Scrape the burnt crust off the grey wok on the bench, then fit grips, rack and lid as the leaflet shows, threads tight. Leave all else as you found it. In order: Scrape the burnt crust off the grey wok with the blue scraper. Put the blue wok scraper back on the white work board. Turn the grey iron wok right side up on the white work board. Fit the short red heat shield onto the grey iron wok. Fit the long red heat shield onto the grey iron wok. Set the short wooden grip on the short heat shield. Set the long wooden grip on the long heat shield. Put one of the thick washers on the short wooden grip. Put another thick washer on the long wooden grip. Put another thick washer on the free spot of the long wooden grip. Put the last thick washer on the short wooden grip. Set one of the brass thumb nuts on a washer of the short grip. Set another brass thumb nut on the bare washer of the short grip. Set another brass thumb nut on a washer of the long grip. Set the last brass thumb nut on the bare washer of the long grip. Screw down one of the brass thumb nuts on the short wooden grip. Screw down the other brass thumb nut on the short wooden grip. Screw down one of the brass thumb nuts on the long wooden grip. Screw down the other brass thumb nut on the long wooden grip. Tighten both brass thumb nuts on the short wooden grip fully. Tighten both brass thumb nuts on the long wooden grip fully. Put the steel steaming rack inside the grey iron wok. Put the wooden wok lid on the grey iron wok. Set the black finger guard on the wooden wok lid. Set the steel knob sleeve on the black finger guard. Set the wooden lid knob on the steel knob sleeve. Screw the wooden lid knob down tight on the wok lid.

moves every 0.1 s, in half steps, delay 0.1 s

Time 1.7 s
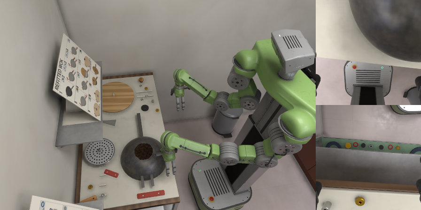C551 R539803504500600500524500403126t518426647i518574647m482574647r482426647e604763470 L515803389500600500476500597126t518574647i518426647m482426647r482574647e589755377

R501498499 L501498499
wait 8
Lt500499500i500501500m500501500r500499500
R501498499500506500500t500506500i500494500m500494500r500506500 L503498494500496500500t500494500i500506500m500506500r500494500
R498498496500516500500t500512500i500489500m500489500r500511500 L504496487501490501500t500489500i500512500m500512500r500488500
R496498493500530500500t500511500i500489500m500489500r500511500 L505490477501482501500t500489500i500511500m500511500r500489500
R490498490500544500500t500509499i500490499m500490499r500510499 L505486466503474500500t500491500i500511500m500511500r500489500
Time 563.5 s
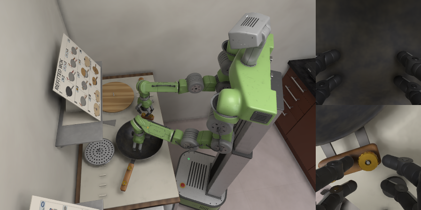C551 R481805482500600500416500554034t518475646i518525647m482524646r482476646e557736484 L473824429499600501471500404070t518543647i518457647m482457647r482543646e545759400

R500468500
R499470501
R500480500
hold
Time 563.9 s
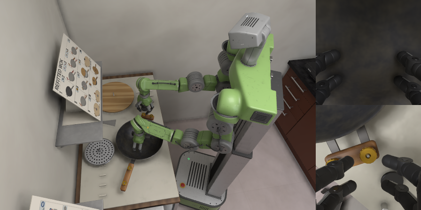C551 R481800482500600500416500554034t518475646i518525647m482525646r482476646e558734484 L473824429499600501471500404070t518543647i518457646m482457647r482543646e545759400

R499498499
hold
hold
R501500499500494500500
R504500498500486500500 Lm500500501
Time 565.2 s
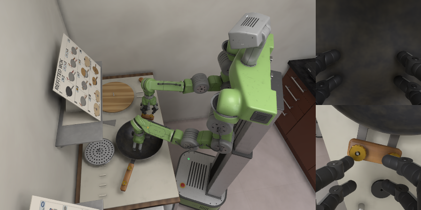C551 R489799480500600500400500496034t518475646i518525647m482525647r482476646e566737483 L473824429499600501471500404070t518543647i518457646m482457646r482543647e545759400

R508504497500482500500
R501504499500492500500
hold
hold
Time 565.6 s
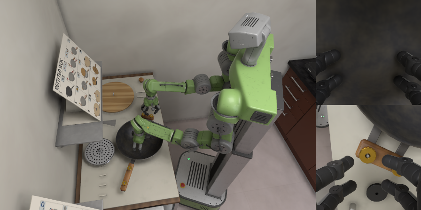C551 R491800479500600500402500480034t518475646i518525647m482525647r482476646e568738483 L473824429499600501471500404070t518543647i518457646m482457647r482543647e545759400

hold
R500508500 Lr500495501
R500516500
R500524500
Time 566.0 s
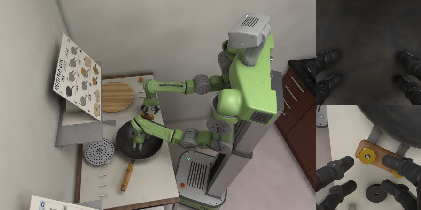C551 R491801479500600500402500480034t518475646i518525647m482525647r482476646e568739483 L473824429499600501471500404070t518543647i518457646m482457647r482543647e545759400

R500528500
R500524500
R500516500
Re499534499
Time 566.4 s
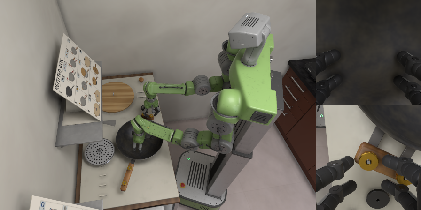C551 R492806479500600500402500480034t518475646i518525647m482525647r482476646e568741483 L473824429499600501471500404070t518543647i518457647m482457647r482543647e545759400

Re497532500
Re497528500
Rt500502500i500497500m500497500r500502500e497522500
Rt500504500i500495500m500495500r500505500e497522500
Rt500504500i500494500e497524500
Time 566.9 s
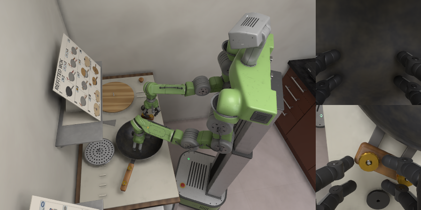C551 R492807479500600500402500480033t518475646i518524647m482524646r482476646e568742483 L473824429499600501471500404070t518543647i518457646m482457647r482543647e545759400

Rt500504500i500494500m500495500r500505500e497524500
Rt500504500i500494500m500495500r500505500e497524500 Lm500500499
Rt500504500i500499499m500495500r500505500e497524500
Rt500504500i500500499m500495500r500505500e497524500
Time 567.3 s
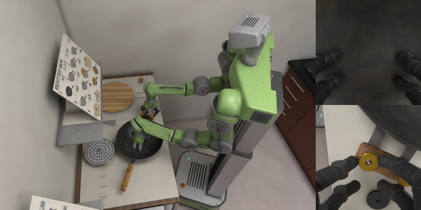C551 R492806479500600500402500480022t518481646i518519647m482518647r482482646e568742483 L473824429499600501471500404070t518543647i518457646m482457647r482543647e545759400

Rt500499500m500495500r500505500e497524500 Li500505501m500500501
Rm500495500r500505500e497524500 Lm500500501
Rm500495500r500505500e497524500
Rm500495500r500505500e497524500
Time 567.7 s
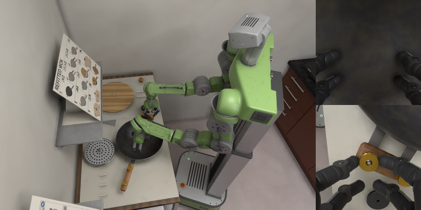C551 R492807479500600500402500480023t518481646i518520647m482513647r482488647e568742483 L473824429499600500471500404070t518543647i518457646m482457647r482543647e545759400

Rm500495500r500505500e497522500
Rm500495500r500505500e497522500
Rt500505499i500492498m500493497r500507497e497522500
Rt500515494i500478491m500480488r500520488e497522500
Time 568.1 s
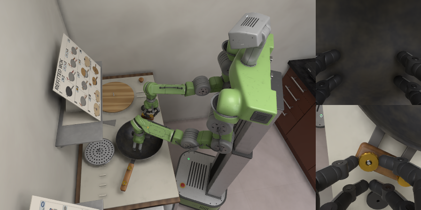C551 R492807479500600500402500480023t518481646i518520647m482507647r482493647e568742483 L473824429499600501471500404070t518543647i518457646m482457647r482543647e545759400

Rt500523489i500466482m500469478r500531478e497522500
Rt500524487i500464479m500467476r500533476e497522500
Rt500524488i500463480m500467477r500533477e497522500
Ri500464480e497522500
Re497522500
R499500499500502500500
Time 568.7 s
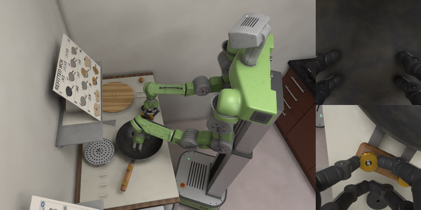C551 R492807479500600500402500480017t518484645i518517646m482505645r482495645e568742483 L473824429499600501471500404070t518543647i518457646m482457647r482543647e545759400

hold
hold
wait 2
R500500500499502499500
hold
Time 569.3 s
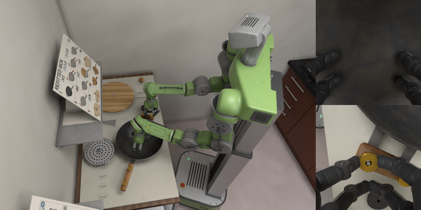C551 R492807479500600500402500481017t518484645i518517646m482505645r482495645e568742483 L473824429499600500471500404070t518543647i518457646m482457647r482543647e545759400

hold
hold
hold
R500500500500506500500
R500500500500512500500
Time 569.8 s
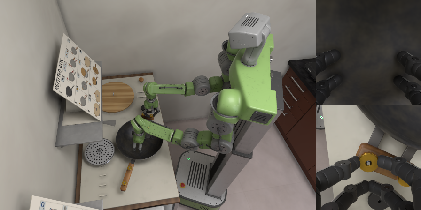C551 R492807479500600500402500482017t518484645i518517646m482505645r482495645e568742483 L473824429499600501471500404070t518543647i518457646m482457647r482543647e545759400

R503500500500522500500
R503500500500528500500
R503500500500532500500 Lr500495500
R503500500501534499500
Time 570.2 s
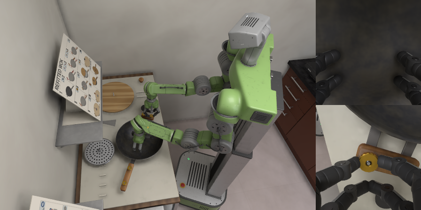C551 R493807479500600500400500501016t517484645i518517646m482505645r482495645e569741483 L473824429499600501471500404070t518543647i518457646m482457647r482543647e545759400

R506500500501536499500
R504500498500534500500
R503500500500524500500 Lm500501500
R500500500500514500500
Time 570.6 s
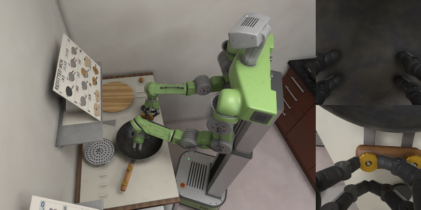C551 R494807479500600500403500522016t517484645i518517646m482505645r482495645e570740483 L473824429499600501471501404070t518543647i518457646m482457647r482543646e545759400

R500500500500508500500 Lr500494501
R500500500500506500500
R500500500500508500500
R500500500500508500500
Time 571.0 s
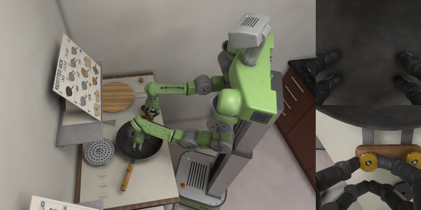C551 R494807479500600500404500527017t517484645i518517646m482505645r482495645e570740483 L473824429499600501471501404070t518543647i518457646m482457647r482543646e545759400

hold
hold
R500500500500508500500
R501500499500516500500
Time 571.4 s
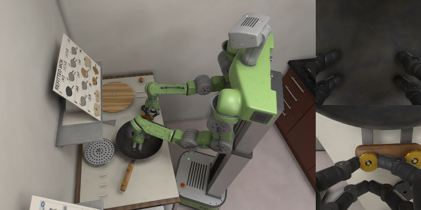C551 R494807479500600500404500529017t517484645i518517646m482505645r482495645e570740483 L473824429499600501471501404070t518543647i518457646m482457647r482543646e545759400

R501500499500522500500t502524488i499464480 Lr500494501
R503500500499528499500i499464480
R504500498499530499500i499464480
R503500497500530500500i498464480
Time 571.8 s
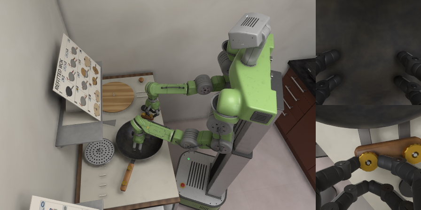C551 R495807479500600500411500546017t518484645i518517646m482505645r482495645e571739483 L473824429499600501471500404070t518543647i518457646m482457647r482543646e545759400

R503500497500526500500i498464480
R501500499500522500500i498464480
Ri498464480 Lr500494501
Ri498464480
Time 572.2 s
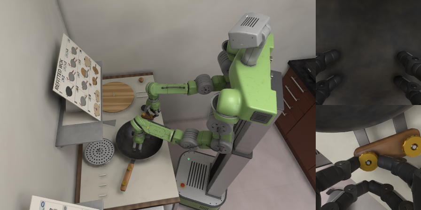C551 R495807479500600500418500557017t518484645i518517646m482505645r482495645e571738483 L473824429499600501471500404070t518543647i518457646m482457647r482543646e545759400

R499500499i498464480
Ri498464480
R499500499500504500500i498464480
R499500499500508500500i498464480
R501500499500516500500i498464480
R503500497500524500500i498464480
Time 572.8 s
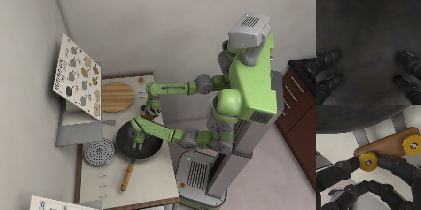C551 R495807479500600500420500560017t518484645i518517646m482505645r482495645e571738483 L473824429499600500471500404070t518543647i518457646m482457647r482543647e545759400

R501500496500530500500i498464480
R501500496500532500500i498464480
R501500496500532500500i498464480
R501500496500528500500i498464480
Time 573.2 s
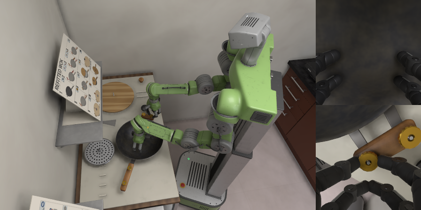C551 R496807478500600500433500574017t517484645i518517646m482505645r482495645e572739483 L473824429499600500471500404070t518543647i518457646m482457647r482543647e545759400

R500500497499522499500i498464480
R500500500499514499500i498464479
R500500500i497464479
Ri497464480
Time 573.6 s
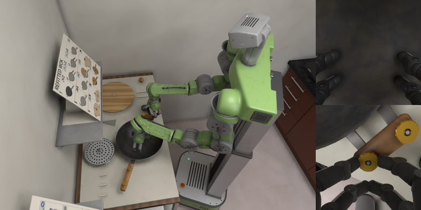C551 R496807478500600499442501581017t517484645i518517646m482505645r482495645e572739483 L473824429499600500471500404070t518543647i518457646m482457647r482543647e545759400

Ri497464480
Ri497464480
R499500499500508500500i497464480
R500500497500516500500i497464480
R500500494500524500500i497464479
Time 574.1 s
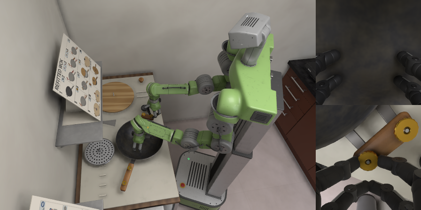C551 R497807478500600500444500583017t518484645i518517646m482505645r482495645e572739483 L473824429499600500471500404070t518543647i518457646m482457647r482543647e545759400

R497500492500530500500i497464480
R495500490500532500500i497465480 L507524496
R494498492500532500500i497465480 L507526496
R494498492500526500500i497465480 Lm500499499
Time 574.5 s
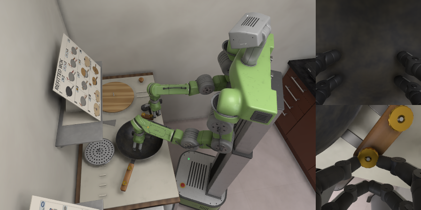C551 R498807477501600500464500593015t518485645i518516645m482505645r482495645e573739483 L473824429499600500472500404070t518543647i518458646m482458647r482544647e545759400

R493498493500522500500i497465480 Li500504502m500499500r500493500
R493500493i497465480
Ri497465480e503540500
Ri497465480e503540500
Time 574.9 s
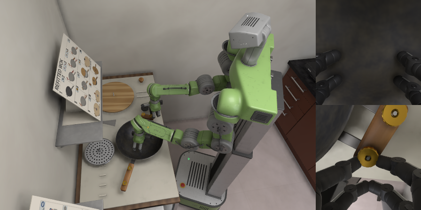C551 R498807477501600500473500596015t517485645i518516645m482505645r482495645e573739482 L473824429499600501472501404069t518543647i518458647m482457646r482543647e545759400

Ri497465480e503540500
Ri497465480 Li500503501
Ri497465480
R497502497500500500500i496465480
Ri496465480 Li500503501
Ri496465480
R494500497i496465480 Li500503501
R499500499500500500500m500468477r500532477
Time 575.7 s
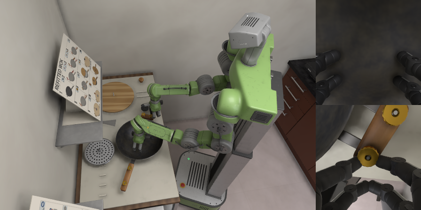C551 R498807477501600500472500596014t518486645i518516645m482505645r482495645e573739482 L473824429499600501472501404070t518543647i518457646m482457647r482542646e545759400

Rr500531477 Lr500495501
R496502499m500469477
Rt501515493i500471483
Rt500512493i500476485
